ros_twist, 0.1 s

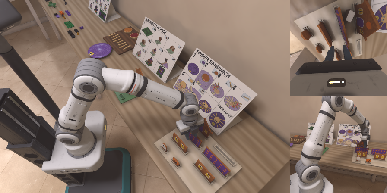R 630 -56 125, 17 -12 -98, 95 30 12, 28. Base. Camera 433 -427 912, -1 62 -78, 100 -5 -5

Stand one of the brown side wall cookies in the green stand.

twist: {linear: {x: 0.068, y: -0.205, z: -0.001}, angular: {x: -0.53, y: 0.11, z: 0.48}}
gripper: {position: 0.028}
cmd_vel: {linear: {x: 0.000, y: 0.000}, angular: {z: 0.00}}
